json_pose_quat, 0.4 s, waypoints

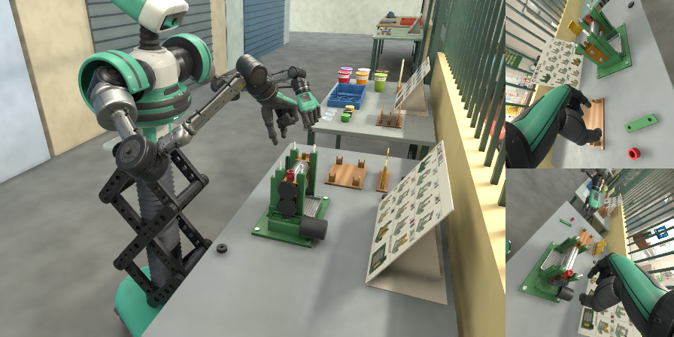R 502 -144 330, 20 -3 -98, 16 99 0, 21, tips 15 22 125, 15 71 125, 7 44 74, -10 40 66, -21 39 60. L 473 340 182, 19 10 -98, -49 87 -1, 31, tips 15 -15 125, 15 -77 125, 6 -44 75, -10 -40 67, -21 -39 60. Base. Camera 777 -1057 706, -32 84 -44, 93 36 -1
{"right": {"position": [0.502, -0.144, 0.330], "rotation": [0.100, 0.079, 0.992, -0.007], "gripper": 0.021, "thumb": [0.015, 0.022, 0.125], "index": [0.015, 0.071, 0.125], "middle": [0.007, 0.044, 0.074], "ring": [-0.010, 0.040, 0.066], "little": [-0.021, 0.039, 0.060]}, "left": {"position": [0.473, 0.340, 0.182], "rotation": [0.104, -0.254, 0.961, 0.022], "gripper": 0.031, "thumb": [0.015, -0.015, 0.125], "index": [0.015, -0.077, 0.125], "middle": [0.006, -0.044, 0.075], "ring": [-0.010, -0.040, 0.067], "little": [-0.021, -0.039, 0.060]}, "base": [0.000, 0.000, 0.000]}

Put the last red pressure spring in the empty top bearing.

{"right": {"position": [0.499, -0.205, 0.398], "rotation": [0.023, 0.150, 0.988, -0.007], "middle": [0.007, 0.044, 0.075], "little": [-0.021, 0.039, 0.059]}, "left": {"position": [0.460, 0.404, 0.101], "rotation": [0.166, -0.065, 0.984, 0.008], "gripper": 0.025, "thumb": [0.015, -0.019, 0.124], "index": [0.015, -0.074, 0.125], "middle": [0.006, -0.044, 0.074], "ring": [-0.010, -0.040, 0.066], "little": [-0.020, -0.039, 0.060]}}
